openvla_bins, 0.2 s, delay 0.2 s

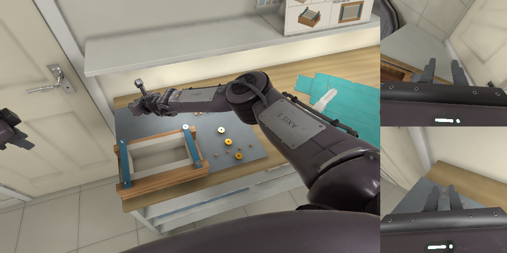R -249 -103 818, -65 -12 75, 64 -62 46, 20. L -476 41 533, -4 45 89, -72 -63 28, 32. Base. Head -16 54. Camera 656, 0 -59 -81

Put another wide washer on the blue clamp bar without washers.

129 129 128 128 128 128 40 128 128 128 128 128 128 73 128 128 128 128 128
